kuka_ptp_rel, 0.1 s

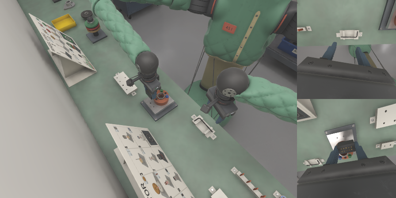R joints 116 56 -116 125 -80 79 -92, 627 -244 120, -1 0 -100, -40 -92 1, 47. L joints 89 37 -77 120 -85 101 -135, 625 55 176, 0 0 -100, -62 -78 0, 60. Torso joints 604. Base. Camera 1000 23 809, -42 -32 -85, -51 86 -7

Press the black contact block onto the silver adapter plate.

R: PTP_REL {A1 -0.96, A2 -0.72, A3 -0.48, A4 -0.47, A5 -0.93, A6 -1.01, A7 0.31}
R: GRIP(36.9)
L: PTP_REL {A1 0.04, A2 -0.01, A3 0.02, A4 0.04, A5 0.03, A6 0.02, A7 0.05}
